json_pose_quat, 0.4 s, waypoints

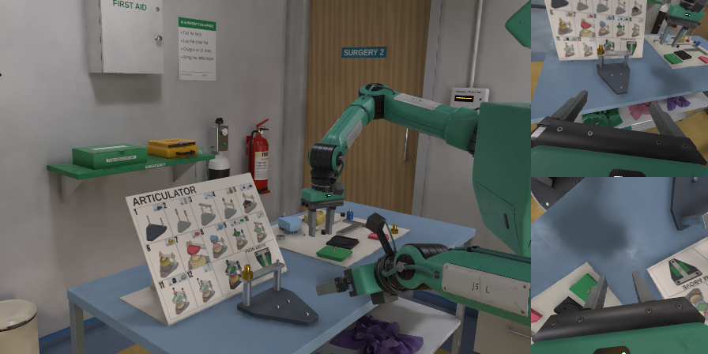R 516 -214 126, 1 0 -100, 83 56 1, 45. L 466 193 156, 50 -71 -50, -82 -57 -1, 110. Base. Camera 537 1056 540, 10 -97 -21, -99 -11 3
{"right": {"position": [0.516, -0.214, 0.126], "rotation": [0.007, 0.467, 0.884, 0.001], "gripper": 0.045}, "left": {"position": [0.466, 0.193, 0.156], "rotation": [0.228, 0.766, -0.402, 0.447], "gripper": 0.110}, "base": [0.000, 0.000, 0.000]}

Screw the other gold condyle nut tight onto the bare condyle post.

{"right": {"position": [0.435, -0.333, 0.113], "rotation": [0.003, 0.267, 0.964, -0.002]}, "left": {"position": [0.465, 0.192, 0.156]}}
